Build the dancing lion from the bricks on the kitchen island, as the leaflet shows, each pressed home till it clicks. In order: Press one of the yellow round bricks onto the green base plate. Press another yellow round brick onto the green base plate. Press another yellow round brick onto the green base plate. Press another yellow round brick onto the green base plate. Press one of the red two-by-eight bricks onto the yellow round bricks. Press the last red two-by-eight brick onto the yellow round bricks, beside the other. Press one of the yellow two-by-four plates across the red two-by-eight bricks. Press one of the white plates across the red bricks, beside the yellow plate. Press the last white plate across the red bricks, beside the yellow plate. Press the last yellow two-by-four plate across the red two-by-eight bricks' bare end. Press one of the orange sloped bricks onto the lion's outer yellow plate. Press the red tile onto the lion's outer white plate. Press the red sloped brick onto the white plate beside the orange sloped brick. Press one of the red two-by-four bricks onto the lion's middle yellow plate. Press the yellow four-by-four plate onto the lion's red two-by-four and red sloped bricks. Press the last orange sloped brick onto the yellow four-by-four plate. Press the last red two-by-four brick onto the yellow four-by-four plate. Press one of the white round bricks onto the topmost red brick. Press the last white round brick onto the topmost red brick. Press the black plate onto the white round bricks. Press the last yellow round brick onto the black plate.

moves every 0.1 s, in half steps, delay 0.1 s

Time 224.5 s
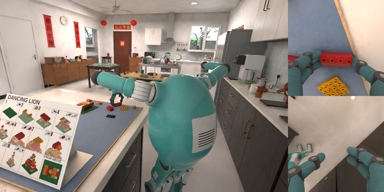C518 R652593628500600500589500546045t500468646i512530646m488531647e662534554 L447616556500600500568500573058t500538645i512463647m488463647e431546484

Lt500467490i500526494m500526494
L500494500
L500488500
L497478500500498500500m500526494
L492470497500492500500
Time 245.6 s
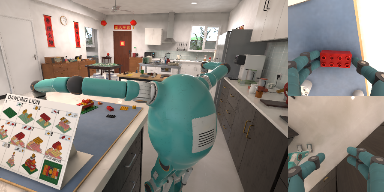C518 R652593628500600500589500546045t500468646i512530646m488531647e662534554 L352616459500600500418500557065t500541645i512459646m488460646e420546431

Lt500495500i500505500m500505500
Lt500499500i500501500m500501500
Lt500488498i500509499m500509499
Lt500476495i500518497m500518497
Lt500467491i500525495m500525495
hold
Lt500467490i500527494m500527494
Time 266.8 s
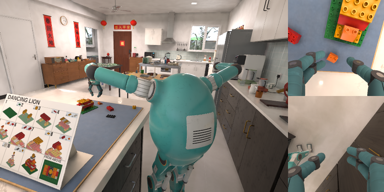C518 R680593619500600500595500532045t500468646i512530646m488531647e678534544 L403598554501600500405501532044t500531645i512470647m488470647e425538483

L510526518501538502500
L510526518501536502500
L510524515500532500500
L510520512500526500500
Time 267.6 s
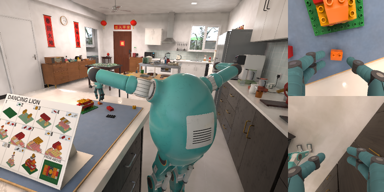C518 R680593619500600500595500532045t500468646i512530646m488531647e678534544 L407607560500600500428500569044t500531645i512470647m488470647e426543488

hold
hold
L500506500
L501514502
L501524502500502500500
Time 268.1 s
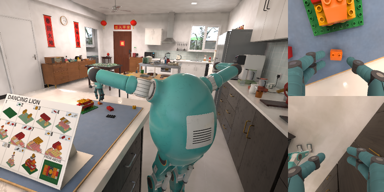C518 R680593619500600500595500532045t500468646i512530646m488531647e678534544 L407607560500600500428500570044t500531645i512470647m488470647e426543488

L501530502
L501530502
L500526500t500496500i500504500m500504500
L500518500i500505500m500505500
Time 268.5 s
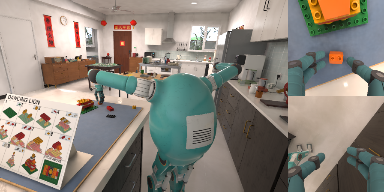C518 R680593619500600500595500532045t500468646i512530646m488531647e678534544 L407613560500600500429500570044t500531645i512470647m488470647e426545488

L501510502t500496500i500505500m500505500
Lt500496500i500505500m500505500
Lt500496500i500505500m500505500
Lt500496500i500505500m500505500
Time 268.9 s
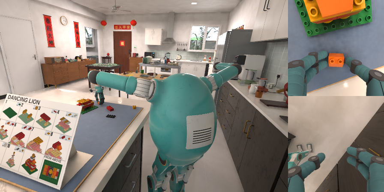C518 R680593619500600500595500532045t500468646i512530646m488531647e678534544 L407616560500600500429500570034t500527645i512475647m488475647e426546489

Lt500496500i500505500m500505500
Lt500501500i500505500m500501500
Lt500490496i500508497m500508497
Lt500478491i500516494m500517494
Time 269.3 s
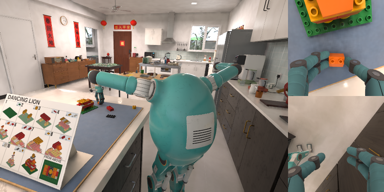C518 R680593619500600500595500532045t500468646i512530646m488531647e678534544 L407615560500600500429500570029t500525646i512479647m488479647e426546489

Lt500469485i500522490m500523490
Lt500471486m500522491
L500494500t500471487i500522491m500523491
L499488498t500472487
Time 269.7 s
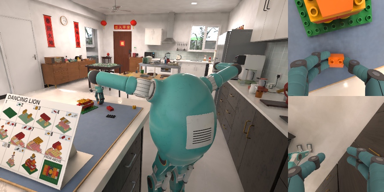C518 R680593619500600500595500532045t500468646i512530646m488531647e678534544 L407615560500600500429500570025t500522644i512480646m488480646e426546489

L499478498500504500500
L499472498500508500500
L497468497500514500500
L496468493500520500500
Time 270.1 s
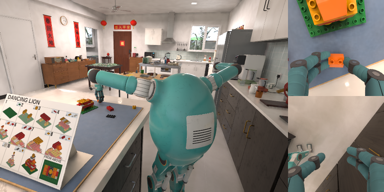C518 R680593619500600500595500532045t500468646i512530646m488531647e678534544 L407610560500600500432500573025t500522644i512480646m488480646e426545488

L493472492500528500500
L492478491500534500500
L491480489500536500500e498486491
L492480488499536498500e499486490
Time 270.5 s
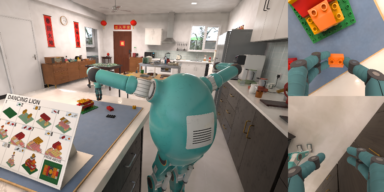C518 R680593619500600500595500532045t500468646i512530646m488531647e678534544 L406605558500600500450500586025t500522644i512480646m488480646e426542486

L492482488499538498500
L494480490502538499500
L492482488500538500500
L492482488500538500500
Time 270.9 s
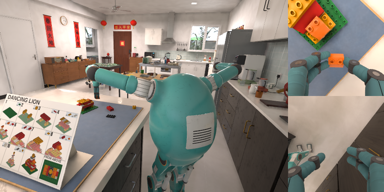C518 R680593619500600500595500532045t500468646i512530646m488531647e678534544 L404600556500600500476500597025t500522644i512480646m488480646e425540484

L492482491500536500500
L492482491500536500500
L491482489500536500500
L492480488500536500500
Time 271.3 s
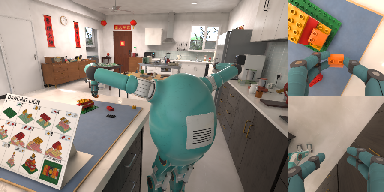C518 R680593619500600500595500532045t500468646i512530646m488531647e678534544 L402596553500600500504500600025t500522644i512480646m488480646e425539482

L492480488500536500500
L494482490500536500500
L492482491500536500500
L491482489499538498500
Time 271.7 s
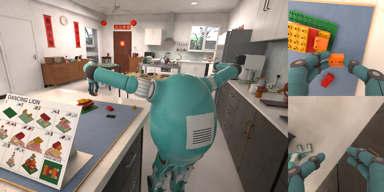C518 R680593619500600500595500532045t500468646i512530646m488531647e678534544 L401592551500600500531500595025t500522644i512480646m488480646e424538480

L491484487499538498500
L491488487500536500500
L490490485500536500500
L488496484500536500500
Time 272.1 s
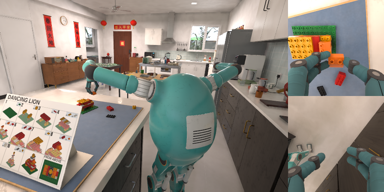C518 R680593619500600500595500532045t500468646i512530646m488531647e678534544 L398589548500600500556500583025t500522644i512480646m488480646e424537478

L488500484500536500500
L487502482500538500500
L487502482500538500500
L487502482500536500500
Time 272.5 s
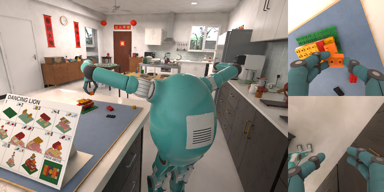C518 R680593619500600500595500532045t500468646i512530646m488531647e678534544 L396589544500600500577500563025t500522644i512480646m488480646e423537476

L486502481500536500500
L486502481500536500500
L487502482500536500500e499494487
L487502482500536500500
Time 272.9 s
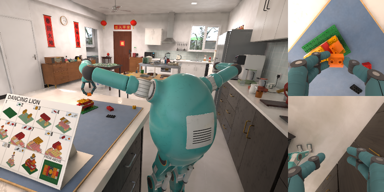C518 R680593619500600500595500532045t500468646i512530646m488531647e678534544 L393589540499600500592501540025t500522644i512480646m488480646e423537472

L486500481502536499500t500473488i500523490
L486504481499536498500
L487502482500538500500
L487502482500538500500
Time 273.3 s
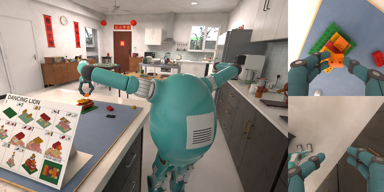C518 R680593619500600500595500532045t500468646i512530646m488531647e678534544 L390590536500600500599500513025t500522644i512480646m488480646e423537470

L489502481500538500500
L487502482500538500500
L486502481500536500500
L486502481500536500500
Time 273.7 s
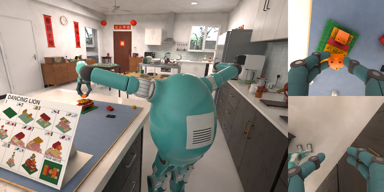C518 R680593619500600500595500532045t500468646i512530646m488531647e678534544 L387590532500600500599500484025t500522644i512480646m488480646e422537467

L487504482500536500500
L488504484500534500500
L490506485499530498500
L492508488499522498500
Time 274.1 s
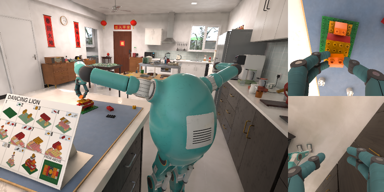C518 R680593619500600500595500532045t500468646i512530646m488531647e678534544 L384591528500600500591500459025t500522644i512480646m488480646e422537464

L495510494500514500500
L497508497501508502500
L500504497
hold
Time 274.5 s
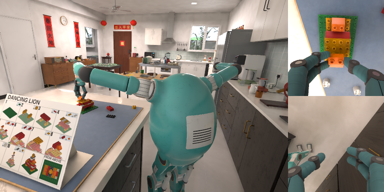C518 R680593619500600500595500532045t500468646i512530646m488531647e678534544 L383593527499600500587501450025t500522644i512480646m488480646e422538463

hold
hold
L500504500500502500500
L501508502503504500500
L503510500
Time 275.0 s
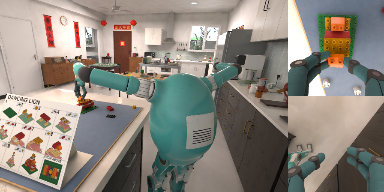C518 R680593619500600500595500532045t500468646i512530646m488531647e678534544 L383593527499600500586501450025t500522644i512480646m488480646e422538462

L502510499503502500500
L502506499501502502500
L500502500
hold
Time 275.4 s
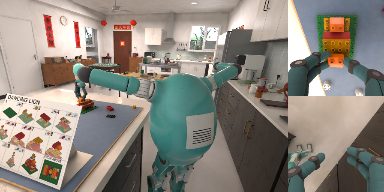C518 R680593619500600500595500532045t500468646i512530646m488531647e678534544 L384595527499600502586502448025t500522644i512480646m488480646e422538461

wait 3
L500502500
L502506499501502502500
L502510499
L499510498
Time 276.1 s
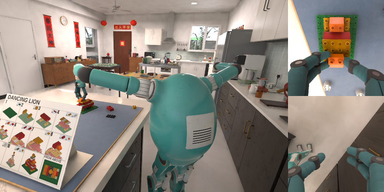C518 R680593619500600500595500532045t500468646i512530646m488531647e678534544 L384596527498600503585503448024t500522644i512481646m488480646e422538460

L499510498
L499510498
hold
hold
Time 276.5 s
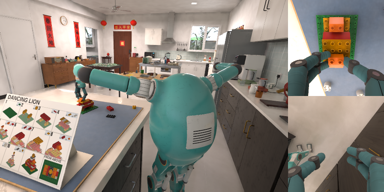C518 R680593619500600500595500532045t500468646i512530646m488531647e678534544 L384596527498600503585503447024t500522644i512481646m488480646e422538460

hold
L499512498
L499516498
L499522498502500499500
L499528498
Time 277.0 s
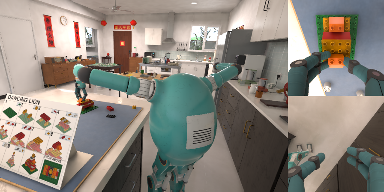C518 R680593619500600500595500532045t500468646i512530646m488531647e678534544 L384597527498600503585503447024t500522644i512481646m488480646e422538460

L499534498t500472487i500522491
L499538498
L497536500499500498500
L497532500
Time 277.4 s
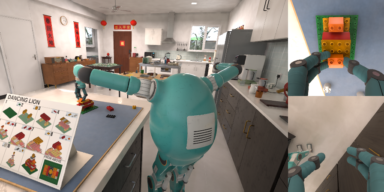C518 R681593618500600500595500532045t500468646i512530646m488531647e678534544 L384597527498600504585504447024t500521643i512481646m488479646e422538459

L497524500
L497514500
L497510500
hold
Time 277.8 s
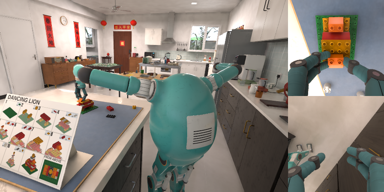C518 R680594619500600500595500532045t500468646i512530646m488531647e678534544 L384597527498600504585504447024t500521643i512481646m488480646e422538460

hold
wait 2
L497508500t500479492i500517494m500518494
Lt500493498i500506499m500506499
L499506498t500501500i500499500m500499500
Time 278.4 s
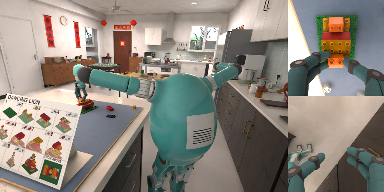C518 R680593619500600500595500532045t500468646i512530646m488531647e678534544 L384597527498600504585504447024t500522644i512481646m488480646e422538459

L499506498t500502500i500498500m500498500
L499504498t500503500i500497500m500497500
L499500498t500503500i500496500m500496500
L500488500t500508501i500491500m500492500
L504474502t500506501m500494500
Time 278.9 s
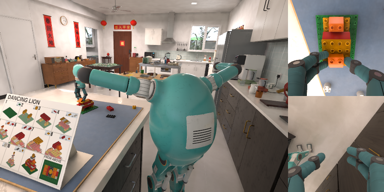C518 R680593619500600500595500532045t500468646i512530646m488531647e678534544 L384596527499600504585503447033t500526644i512476646m488476646e422538459

L517464504500502500500t500513501i500487500m500488500
L532462509499506498500t500518500i500482500m500482500
L551472514497508500500t500515500
L570486516497510500500t500509500m500490500e503486492
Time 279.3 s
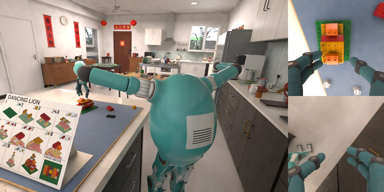C518 R680593619500600500595500532045t500468646i512530646m488531647e678534544 L389589528499600504583503445064t500541645i512460647m488461647e422536459

L584506514499514498500e504484486
L592522515499516498500e502494487
L594540511497516500500
L592546508499514498500
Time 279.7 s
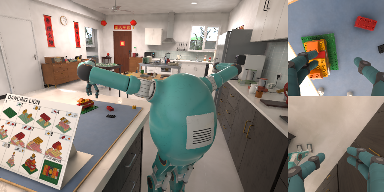C518 R680593619500600500595500532045t500468646i512530646m488531647e678534544 L407591531499600502577502436075t500547645i512454646m488455646e423534456

L592550505497514497500
L589550505497516497500
L579544506499514498500
L565536505499510498500
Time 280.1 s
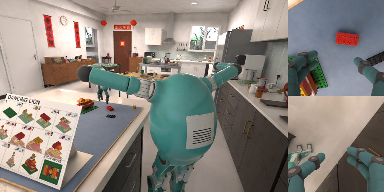C518 R680593619500600500595500532045t500468646i512530646m488531647e678534544 L427602532500600501569501428075t500547645i512454646m488454646e422536457

L547528502499508498500
L530518501499506498500
L514508501
hold
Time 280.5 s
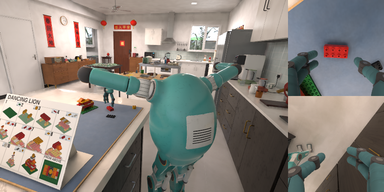C518 R680593619500600500595500532045t500468646i512530646m488531647e678534544 L436607532500600500565500424075t500547645i512454646m488454646e422537459

L500502500
hold
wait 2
L500506500
L501514502
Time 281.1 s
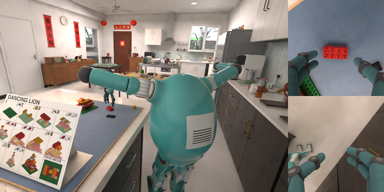C518 R680593619500600500595500532045t500468646i512530646m488531647e678534544 L436607532500600500565500424075t500547645i512454646m488454646e422538460

L500524503500502500500
L500530503
L501530502
L500526500t500495500i500505500m500504500
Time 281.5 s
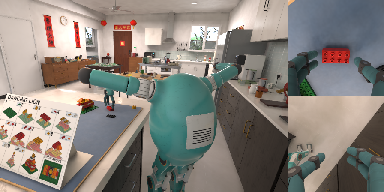C518 R680593619500600500595500532045t500468646i512530646m488531647e678534544 L437612533500600500565500424075t500547645i512454646m488454646e422539461

L500518500m500505500
L500508500t500495500i500505500m500505500
Lt500495500i500505500m500505500
L500502500t500495500i500505500m500505500
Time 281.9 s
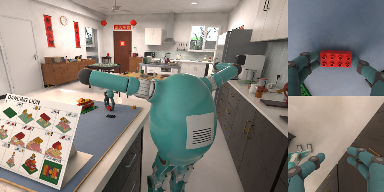C518 R680593619500600500595500532045t500468646i512530646m488531647e678534544 L437615533500600500565500424065t500541645i512459646m488459646e421541461

Lt500495500i500505500m500505500
Lt500500501i500500501m500501500
Lt500489498i500508499m500508499
Lt500476494i500518497m500518497
Lt500467489i500526494m500525494
Lt500469491
L500498500t500468490i500527494m500527494
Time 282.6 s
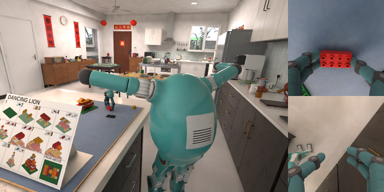C518 R680593619500600500595500532045t500468646i512530646m488531647e678534544 L437616533500600500565500424058t500537645i512462646m488462646e421541461

L500494500
L498486501
L490476501500498500500
L479466500500496500500e503482492
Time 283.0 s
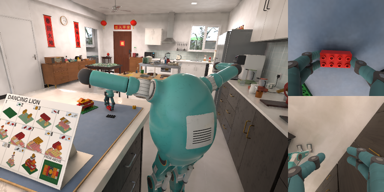C518 R680593619500600500595500532045t500468646i512530646m488531647e678534544 L437614533500600500565500424057t500537645i512462646m488462646e421540461

L460456500500492500500
L441452499500488500500
L421454497500484500500
L408454498500480500500
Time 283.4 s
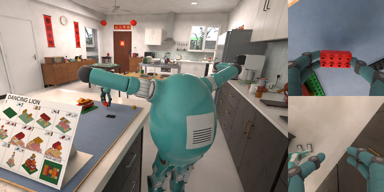C518 R680593619500600500595500532045t500468646i512530646m488531647e678534544 L428605533500600500569500428057t500537645i512462646m488462646e422537459

L402454497500478500500
L402456497498480501500
L402458497500480503500
L405460497500480503500
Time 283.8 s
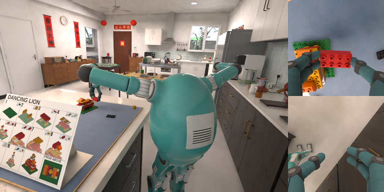C518 R680593619500600500595500532045t500468646i512530646m488531647e678534544 L407595532501600500579499439057t500537645i512462646m488462646e422536459

L421470497500484500500
L438480498500488500500
L460490500500492503500
L477496501500494503500
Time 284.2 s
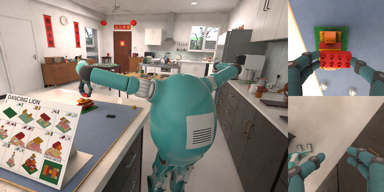C518 R680593619500600500595500532045t500468646i512530646m488531647e678534544 L390588532501600500586499449057t500537645i512462646m488462646e422537465

hold
hold
hold
L500508500
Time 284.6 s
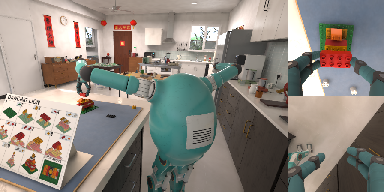C518 R680593619500600500595500532045t500468646i512530646m488531647e678534544 L387588532500600500588500452057t500537645i512462646m488462646e422537467

L501514502
L501522502e500498500
L501526502
L500522500
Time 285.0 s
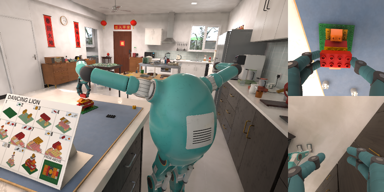C518 R680593619500600500595500532045t500468646i512530646m488531647e678534544 L387591532500600500588500452057t500537645i512462646m488462646e422537467

L499518498
L499510498
hold
hold
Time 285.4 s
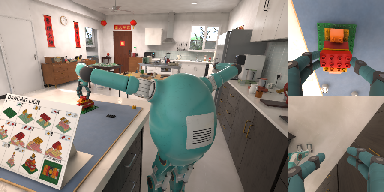C518 R680593619500600500595500532045t500468646i512530646m488531647e678534544 L387595532500600500588500452057t500537645i512462646m488462646e422538466

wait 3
L499502498501502502500
L499504498
L502506499
L500510500
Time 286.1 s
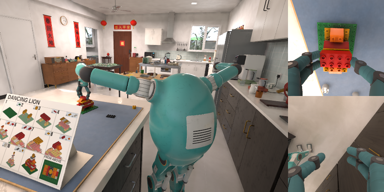C518 R680593619500600500595500532045t500468646i512530646m488531647e678534544 L387595532499600501587501451057t500537645i512462646m488462646e422538465

L500518500
L500522500
L499530498
L499534498
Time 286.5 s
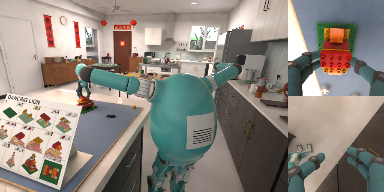C518 R680593619500600500595500532045t500468646i512530646m488531647e678534544 L387596532499600501587502451057t500536645i512462646m488462646e422538465

L500534500
L499532498
L497528500
L497518500
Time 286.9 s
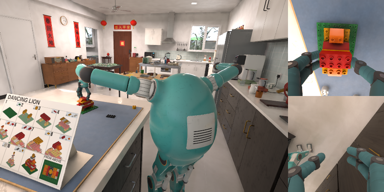C518 R680593618500600500595500532045t500468646i512530646m488531647e678534544 L387597532498600502587502451057t500536644i512462646m488462646e422539465

L500510500
L500506500
hold
L500506500
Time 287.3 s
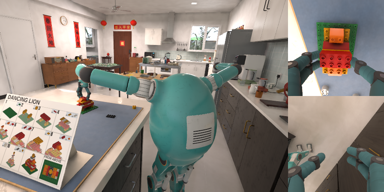C518 R680593619500600500595500532045t500468646i512530646m488531647e678534544 L387597532499600501587501451057t500536644i512462646m488462646e422539465

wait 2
Lt500483497i500514498m500514498
L500504500t500499500i500500501m500500501
Lt500501500i500499500m500499500
L500502500t500502500i500498500m500498500
L500500500t500503500i500497500m500497500
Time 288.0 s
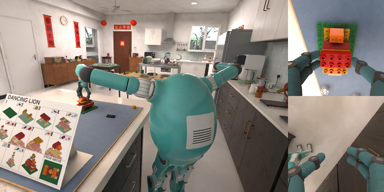C518 R680593619500600500595500532045t500468646i512530646m488531647e678534544 L387597532499600501587501451061t500539645i512460647m488460647e422539465

L500496500t500509500i500492500m500492500
L497486497500496500500t500509500
L495478494500492500500t500495501i500505500m500505500
L490472488500486500500t500487501i500512500m500512500
